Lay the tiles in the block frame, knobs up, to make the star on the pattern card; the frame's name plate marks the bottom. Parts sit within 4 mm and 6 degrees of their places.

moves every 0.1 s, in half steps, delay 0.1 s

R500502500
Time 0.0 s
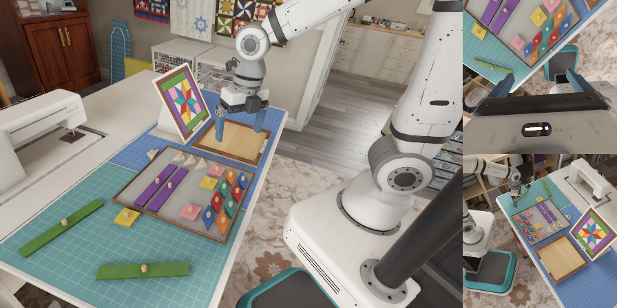C536 R518586393501600499585500552110e593479371

B496500500
B485500500
B474500500
B468500501
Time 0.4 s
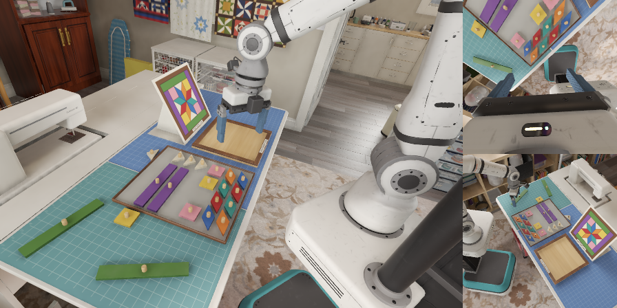C536 R520586389501600499585500552110e595479368

B468500501
B474500501
B486500501
hold
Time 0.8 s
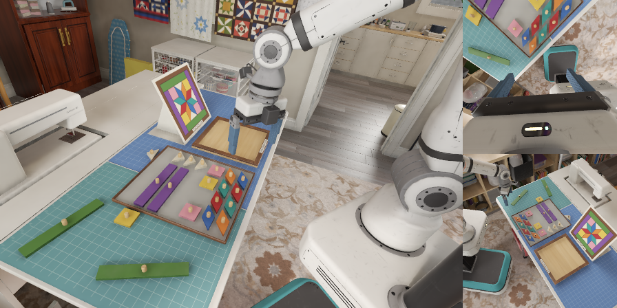C536 R526586378500600500585500552110e602479357

hold
hold
hold
hold
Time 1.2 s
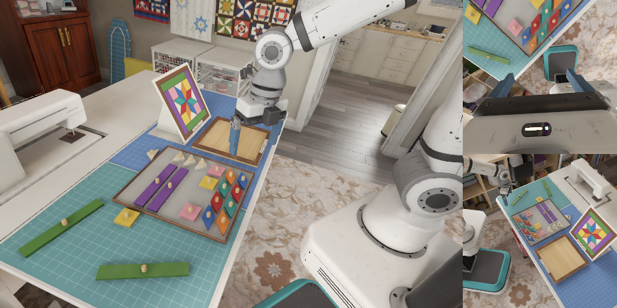C536 R526586378500600500585500552110e602479356

hold
hold
R500502500
R500502500 B500500505
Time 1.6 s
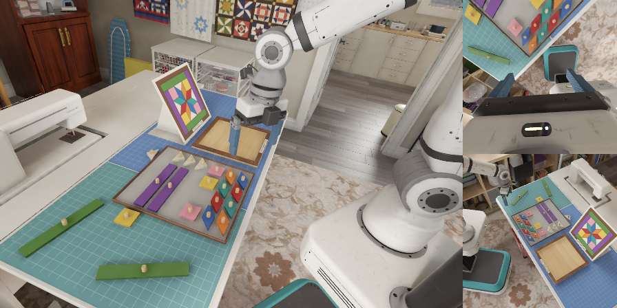C536 R526586378501600500585500552110e602479356

B500500515
B500500530
B500500546
R498512499 B501500562
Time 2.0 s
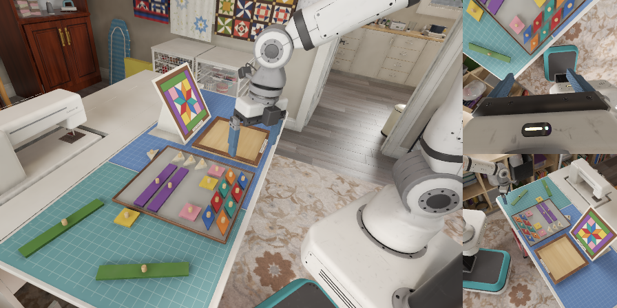C536 R525585375500600500583500555110e603479356

R500512497 B501501576
B502501590
B501501599
R503510497 B503502607
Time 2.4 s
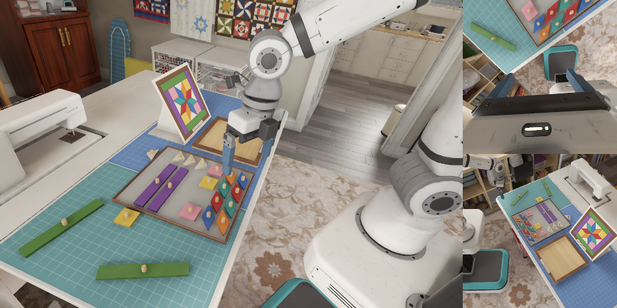C536 R521585359501600500574500567110e601479352

B503503610
B502502609
B501502606
R503510500 B503505600
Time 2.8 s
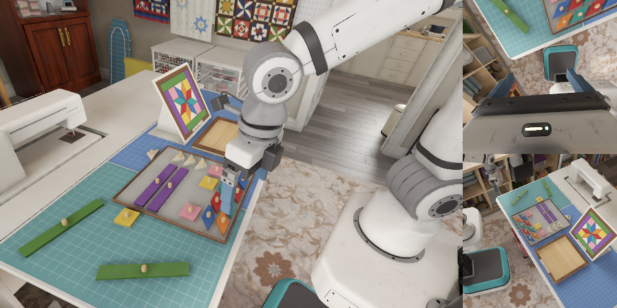C536 R520584335501600500557500582110e599479347

B501503586
B497500571
B498503557
R496514499 B498505542
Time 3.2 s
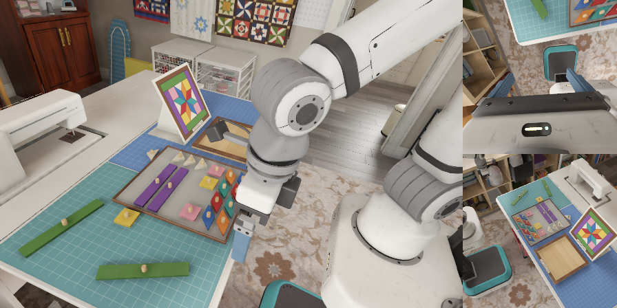C536 R523584316500600500540500592110e597479342

B497504527
R505508507
hold
hold
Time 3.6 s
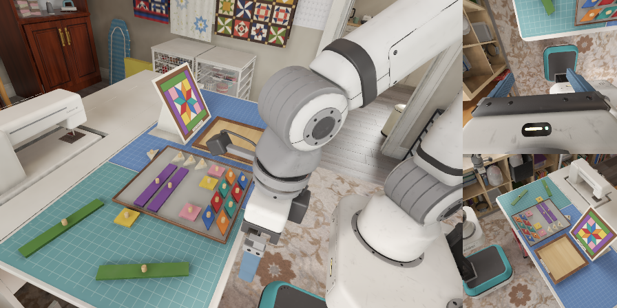C536 R523584310500600500535500594110e597479340

R499514502
hold
hold
hold
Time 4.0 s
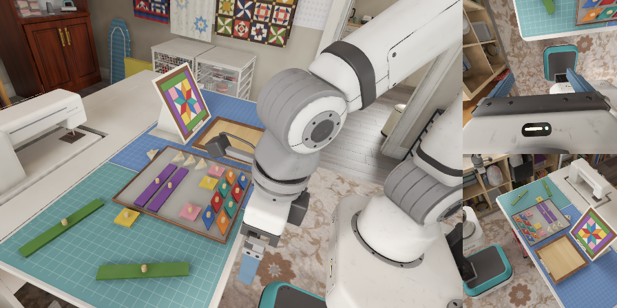C536 R523585310501600500535500594110e597479340

hold
hold
R500502500 B500500500
B505500502
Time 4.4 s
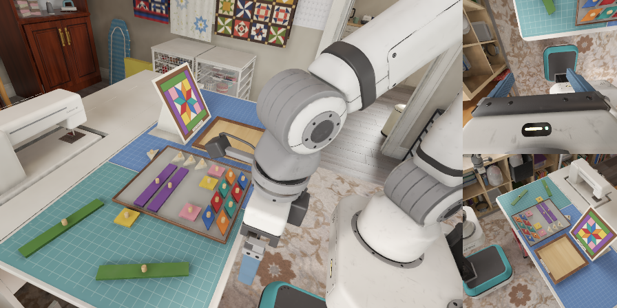C536 R523585310501600500535500594110e597479340

B516500505
B527500507
B535499506
B538498508
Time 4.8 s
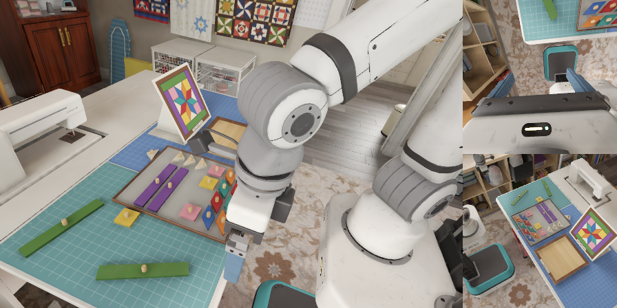C536 R516583310501600500533500594110e592479341

B536499510
B529499511
B519499507
hold
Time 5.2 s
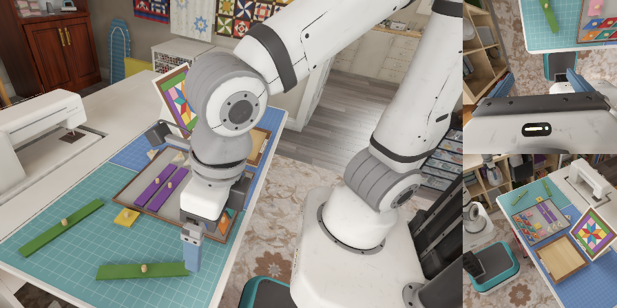C536 R503584313501600500531500595110e578479345

hold
hold
hold
hold
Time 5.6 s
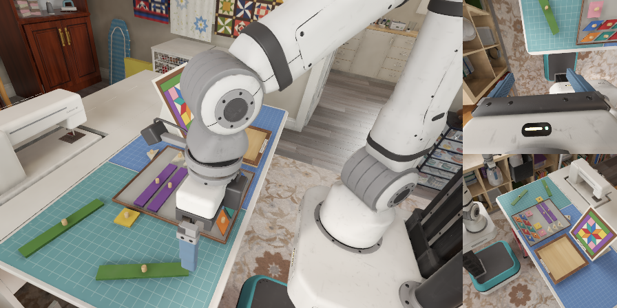C536 R503583313501600500531500595110e576479346

hold
hold
hold
R499504504500500500460 B500500500
R497508510500500503460
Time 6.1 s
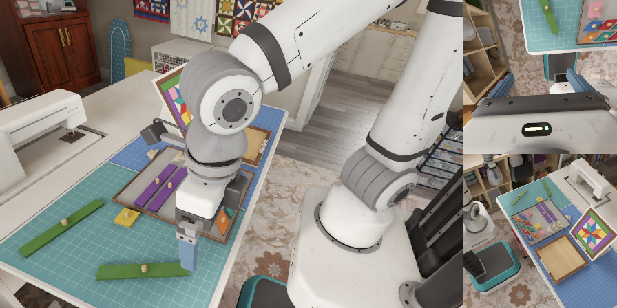C536 R503583313501600500531500595110e576479346

R489524528500500503460
R482542545500500500460
R476554566501500498460
R471560580500500500460
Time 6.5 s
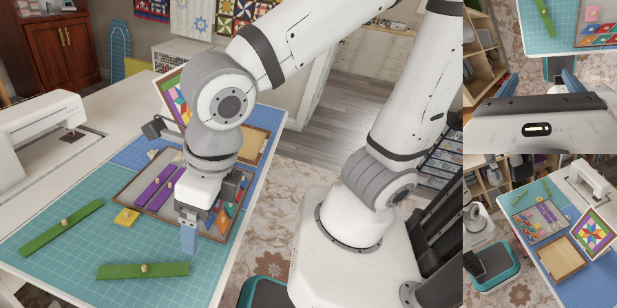C536 R501586319500600500531500595086e575479347

R469566589500500500460
R468568591502500501460
R465570591502500501500
R468570591
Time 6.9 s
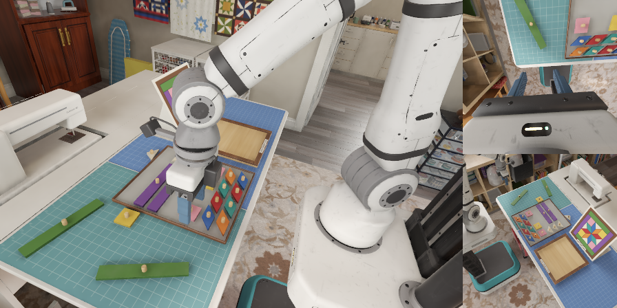C536 R494597337500600500531500595050e566481348

R468570591
R468570591
R466572592
R468572591
